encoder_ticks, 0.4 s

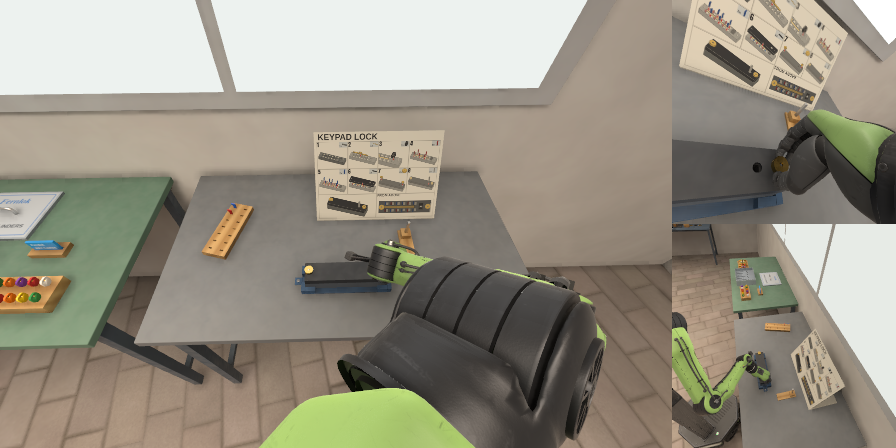R joints -29 44 113 -79 97, 287 -442 76, 1 0 -100, 29 -96 0, 17, tips 14 30 124, 24 62 126, 6 61 125, -10 42 57. Torso joints 889. Base. Head -46 52. Camera 102 -54 788, 43 -45 -78, -72 -70 0
1713,2543,3332,1144,3147,17,14,30,124,24,62,126,6,61,125,-10,42,57,889,0,0,2048,1527,2635

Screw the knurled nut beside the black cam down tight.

1874,2448,3251,859,3351,2,16,33,124,23,60,125,6,59,124,-10,42,57,889,0,0,2048,1527,2635
